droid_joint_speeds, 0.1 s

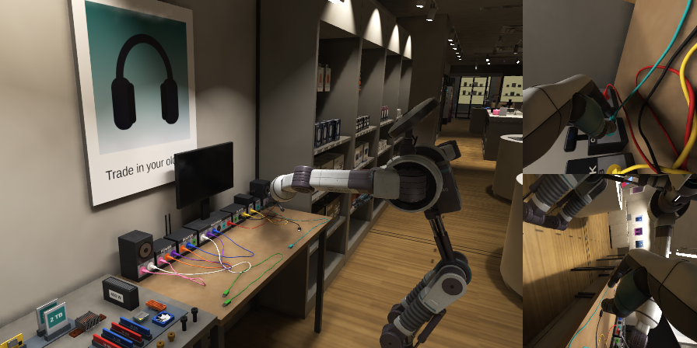R joints 98 104 -101 129 149 -47 -151, 418 -342 138, 61 44 -66, -50 86 11, 16, tips 21 33 153, 23 84 155, 9 54 92. L joints 108 1 -122 52 12 -1 39, 981 -218 57, 75 -7 -66, -2 99 -12, 3, tips 19 -42 153, 25 -73 156, 9 -56 78. Torso joints 487. Base. Camera -138 1760 835, 49 -84 -24, -86 -50 1

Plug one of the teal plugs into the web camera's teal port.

[0.00, 0.00, 0.00, 0.01, 0.00, 0.00, 0.00, 0.86, 0.000, 0.000, 0.000, 0.000, 0.000, 0.000, 0.000, 0.000, 0.000, -0.01, 0.00, 0.01, 0.00, -0.01, -0.01, -0.01, 1.00, 0.000, 0.000, 0.000, 0.000, 0.000, 0.000, 0.000, 0.000, 0.000, 0.000, 0.000, 0.000, 0.00]
